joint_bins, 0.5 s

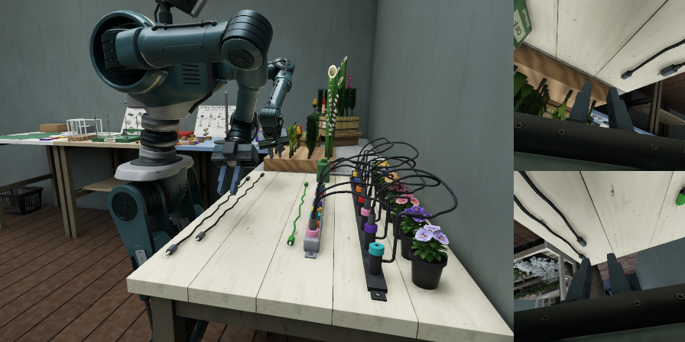R joints 93 14 -128 122 86 -95 26, 272 -186 103, -1 -65 -76, 99 -10 7, 23. L joints 94 38 -132 126 71 -99 20, 301 300 109, -2 68 -74, -96 -22 -17, 23. Torso joints 491. Base. Camera 527 -896 322, -24 95 -22, 97 24 0

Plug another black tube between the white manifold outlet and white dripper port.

88 101 95 102 121 117 134 54 83 102 93 120 103 119 132 54 128 128 128 128
